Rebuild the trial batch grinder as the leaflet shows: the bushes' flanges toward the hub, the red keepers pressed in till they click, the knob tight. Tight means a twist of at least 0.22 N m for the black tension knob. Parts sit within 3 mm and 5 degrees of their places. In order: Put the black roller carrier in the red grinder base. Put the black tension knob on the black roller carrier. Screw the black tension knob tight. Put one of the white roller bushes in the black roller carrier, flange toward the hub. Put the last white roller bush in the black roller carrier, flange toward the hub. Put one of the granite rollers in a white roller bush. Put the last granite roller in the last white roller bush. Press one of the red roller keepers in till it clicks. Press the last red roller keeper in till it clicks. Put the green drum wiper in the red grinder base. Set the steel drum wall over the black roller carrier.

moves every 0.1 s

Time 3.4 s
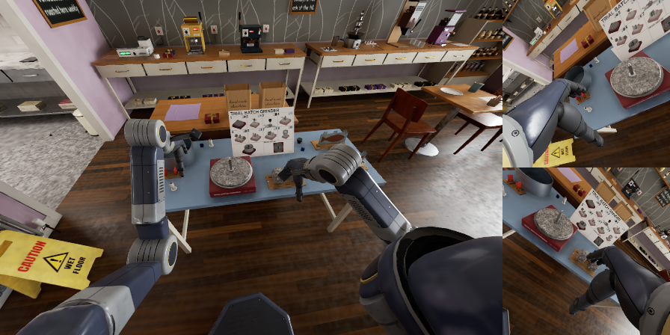C547 R536614338500600500477500597096t515488623i521606624m504606625r487607622l472604602e599609284 L438609359500600500522500403096t515512623i521394624m504394625r487393622l472396602e441614281

R500499499 L499499499
R499502499 L500502499
R499508499e500508501 L500508498e500508500
R500516498e500517501 L500516498e500517500
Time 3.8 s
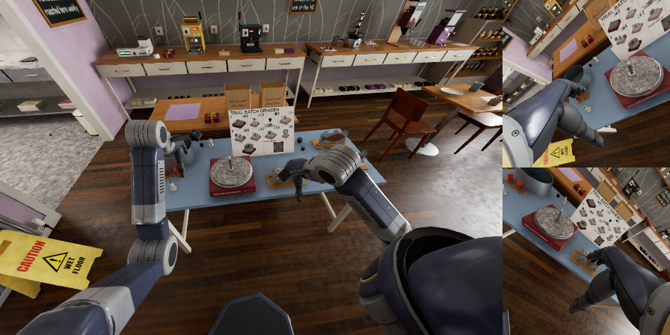C547 R536615339500600500477500597096t515488623i521606624m504606625r487607622l472604602e599608283 L438609359500600500522500403096t515512623i521394624m504394625r487393622l472396602e441613281

R500522498e499522499 L499522499e500522500
R499524499e499523497 L499525499e500522498
R499522499e499521499 L500522499e500521499
R500519499e500520501 L500519498e500520500
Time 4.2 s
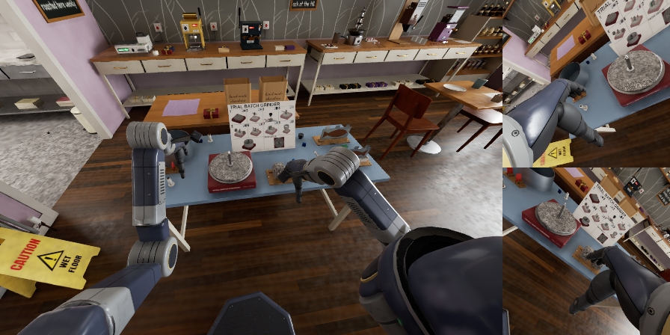C547 R536616338500600500478500597096t515488623i521606624m504606625r487607622l472604602e599609282 L438611359500600500523500403096t515512623i521394624m504394625r487393622l472396602e441614280

R500518499e500520501 L500518498e500519501
R500519498e500519501 L499519499e500519501
R500519498e500519501 L499519499e500519501
R499515499e500517504 L499515499e500518503
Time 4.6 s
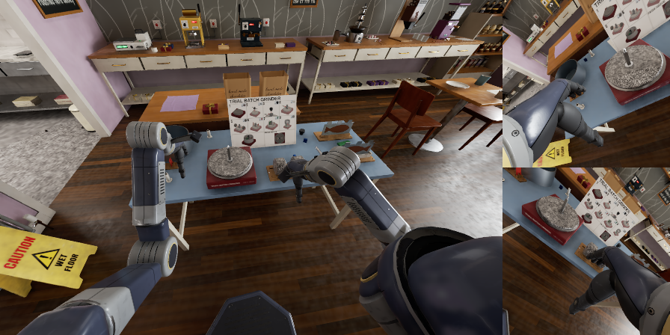C547 R536616338500600500478500597096t515488623i521606624m504606625r487607622l472604602e599608282 L438610359500600500522500403096t515512623i521394624m504394625r487393622l472396602e441614280

R499508499e501511507 L500508499e499512504
hold
hold
hold
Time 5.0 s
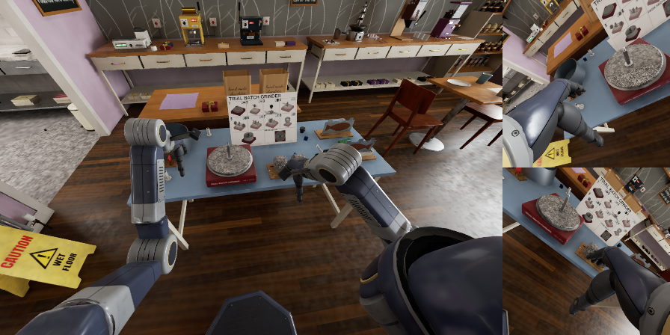C547 R536614338500600500477500597096t515488623i521606624m504606625r487607622l472604602e599608284 L438609359500600500523500403096t515512623i521394624m504394625r487393622l472396602e440614281

hold
hold
hold
Li501500500r500511501l500502501
Li502500500m501500500r500542494l502524507
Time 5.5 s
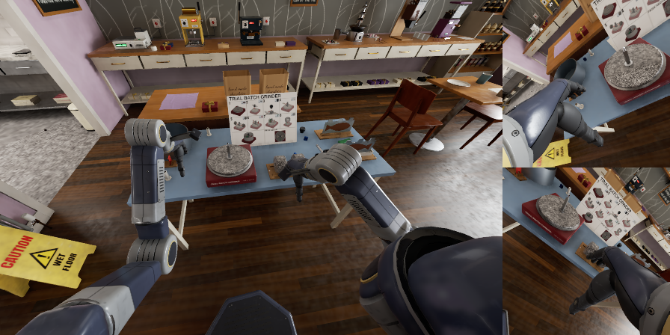C547 R536614338500600500477500597096t515488623i521606624m504606625r487607622l472604602e599608284 L438609359500600500522500403096t515512623i522395624m504394625r487401622l472398604e440614281

Li502500500m502500500r502563467l506554496
Lr503549448l507560468
Ll505537455
Ll501510466
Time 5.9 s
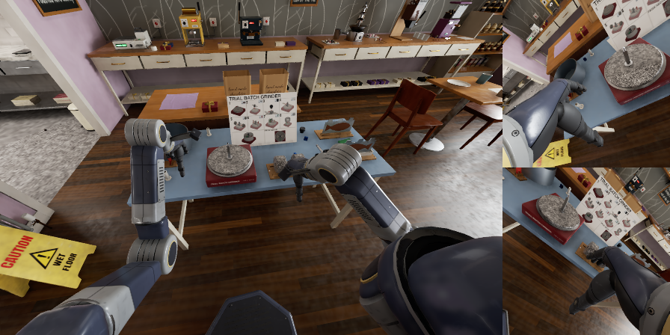C547 R536614338500600500477500597096t515488623i521606624m504606625r487607622l472604602e599608284 L438609359500600500523500403096t515512623i523394624m506394625r490460572l479463569e441614281

hold
Lt500499500i500501500m500501500r500500498l500498495
R504498499500499500500 L502499497r500499496l501499497
R510495499500497500500 L507499495t500497501i500502501m500504500
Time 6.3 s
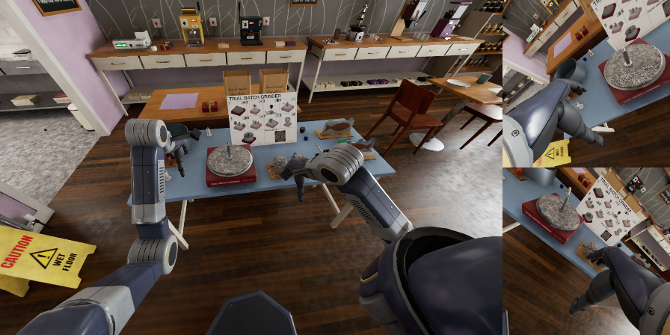C547 R538614338500600500476500597096t515488623i521606624m504606625r487607622l472604602e600608283 L439609358500600500523500403096t515511623i523396624m506395625r490460568l479461560e441614281

R523495500500493500500 L517500491i501502501r500500498l500500499
R537497501500490500500 L528500486t500497501i501503501m500501500r500500499
R547499501501489500500 L536499482t500496501m500501500
R550500501501488500500e512499465 L541499481t500489502i500504501m500504500r500500498l500500499
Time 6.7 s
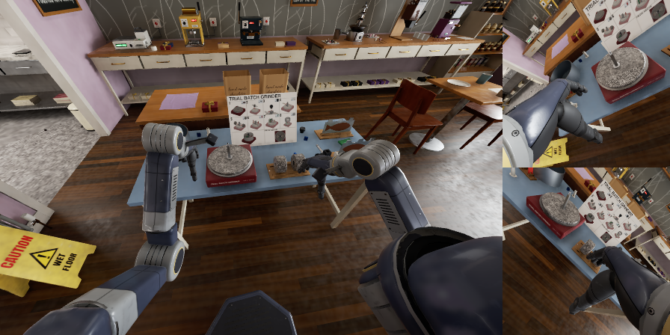C547 R555613340500600500462500593096t515488623i521606624m504606625r487607622l472604602e604609271 L452609353500600500523500403093t515506625i524399626m506398625r490460566l479461560e445616279

R549500501500488500500e511495473 L542500480t500496500i500503500r500500499l501500500
R547499502500488500500e508494481 L542499480t500498499i500504499m500505500r499500500
R537499502500490500500 L542500480t500500499m500505500r500500501
R524499500500492499500 L542500480t500497500i500504500m500505500
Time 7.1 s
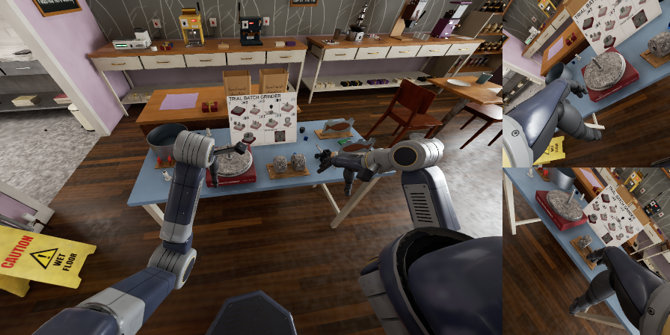C547 R573613341499600500447500585096t515488623i521606624m504606625r487607622l472604602e608607262 L471609344500600500523500403083t515502624i524404625m506404625r490460566l479461560e452618277

R512499499 L542500480t500495500i500506500m500505500
R504499499 L542499479t500497500i500503500m500501500
L542499479t500490501i499505501m500505500r500500499l500500499
R499500499500500500500 L542499480t500497500i500505500r499500500l499500500
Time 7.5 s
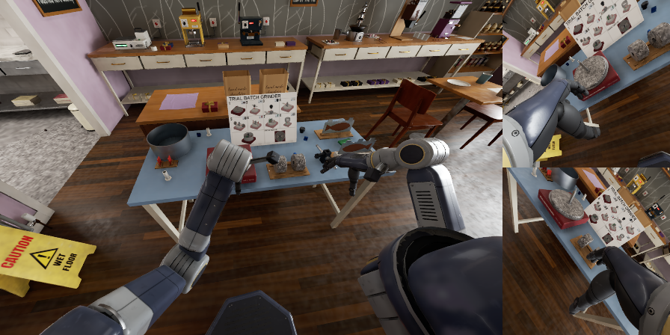C547 R575613341500600500445500584096t515488623i521606624m504606625r487607622l472604602e608607261 L491609336500600500523500403069t515494625i523410626m506409625r490460566l479461559e460618276

L543500480t500497500m501505500
L543500479t500499499i500503499m501505500e532498489
R499499498 L539506481t500498500i500505500m500505500l501500500e532502482
L533517483t500497500i500506500m500505500r501500500
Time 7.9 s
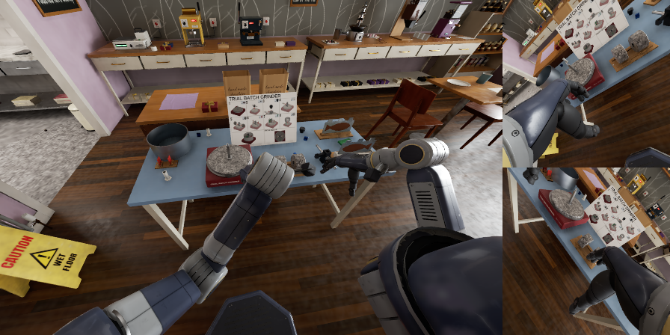C547 R575613341500600500445500584096t515488623i521606624m504606625r487607622l472604602e608607261 L509611328500600500523500403061t515492625i524416625m506416625r489460566l478461560e472617272

L522520488t500496500m500505500
L512518493
L504511497501499499500t500496500
Lt500495500i500503500m500503500r500500499l500500499
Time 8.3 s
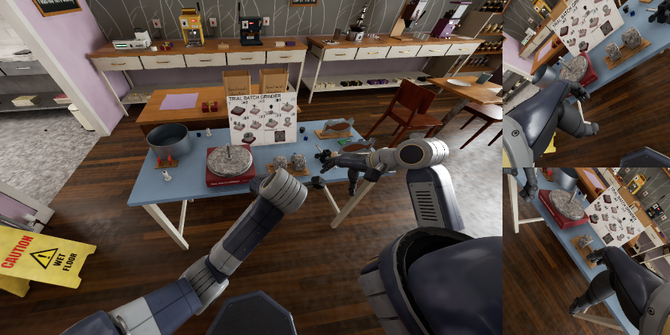C547 R575613341500600500445500584096t515488623i521606624m504606625r487607622l472604602e608607261 L514618326500600500524500403053t515488625i524420625m506420625r490460566l479461560e473620268

L500500499t500498500i500501500m499500500r499500500l500501500
Lm500499500l500500501
Li500499500l500500501
R499499499
hold
R498498498 L498498498
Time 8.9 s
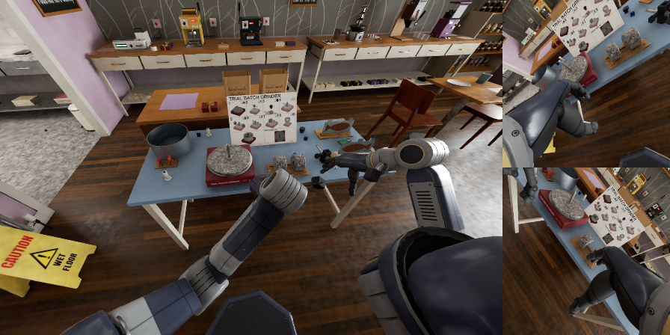C547 R575613341500600500445500584096t515488623i521606624m504606625r487607622l472604602e608607261 L514618326500600500523500403051t515486625i524420625m506419625r490460566l478461560e473620267

hold
L499499498
hold
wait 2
B503496500
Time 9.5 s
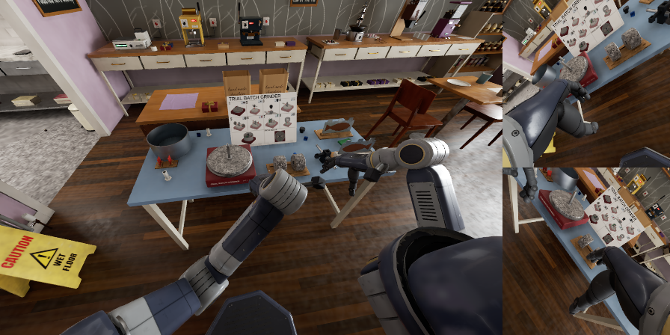C547 R575613341500600500445500584096t515488623i521606624m504606625r487607622l472604602e608607261 L514617326500600500523500403051t515486625i524420625m506419625r490460566l478461560e473620267

B509490499
B515483498
B520477497
B526472496
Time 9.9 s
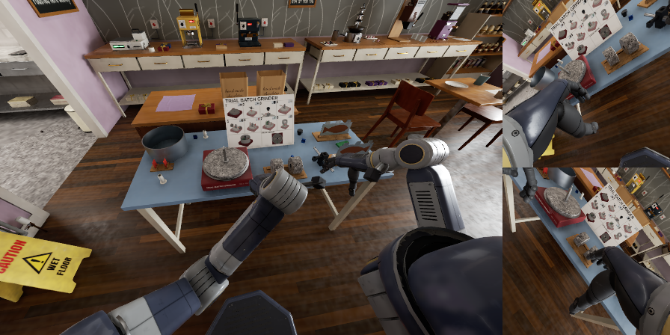C547 R575612341500600500445500584096t515488623i521606624m504606625r487607622l472604602e609607262 L514617326501600501523501403051t515486625i524420625m506419625r490460566l478461560e474620268

B531466496
B534461496
B537458495
B541455494
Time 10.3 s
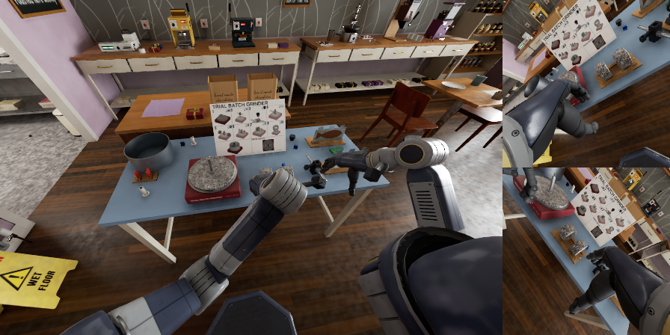C547 R575613341500600500445500584096t515488623i521606624m504606625r487607622l472604602e609607262 L514618326500600501523500403051t515486625i524420625m506419625r490460566l478461560e473620268

B543451494
B545449494
B546449494
B546449494
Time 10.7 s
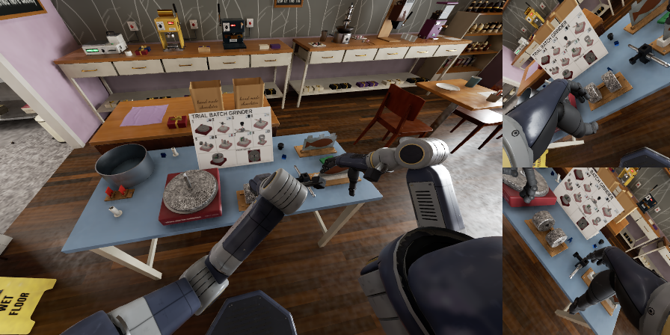C547 R575613341500600500445500584096t515488623i521606624m504606625r487607622l472604602e608607261 L514618326500600500523500403051t515486625i524420625m506419625r490460566l478461560e473620268

B544450494
B543451494
B541454495
B538457495
